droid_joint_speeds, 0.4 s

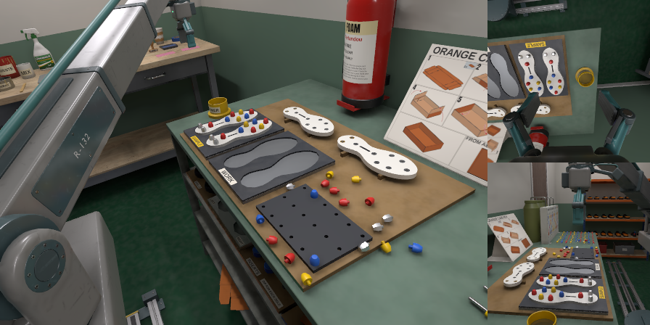R joints -56 107 243 221 0 -107 58, 542 735 317, 0 0 -100, 3 100 0, 96. Torso joints 606. Base. Camera 252 -359 525, 31 78 -54, 89 -44 -12

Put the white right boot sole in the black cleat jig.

[0.21, -0.03, -0.017, -0.016, 0.01, 0.11, 0.44, 0.23, 0.000, 0.000, 0.000, 0.000]
